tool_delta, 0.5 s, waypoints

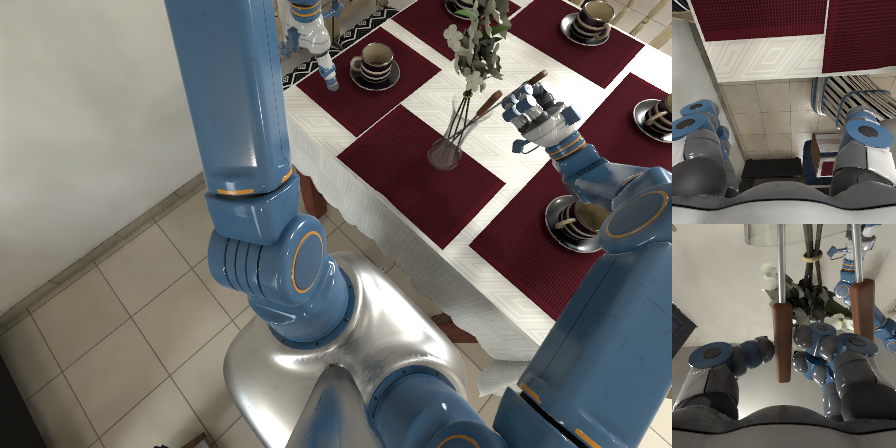R 365 459 454, -61 -29 74, -72 -19 -67, 15, tips 0 -20 107, 15 17 109, -15 19 109. L -57 513 589, 0 100 0, 68 0 -73, 115, tips 0 72 116, 15 -71 117, -15 -71 117. Camera 755, 0 93 36, 100 0 0

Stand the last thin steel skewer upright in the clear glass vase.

R488503454500500500525t500488500i500513500m500512500 L500500500
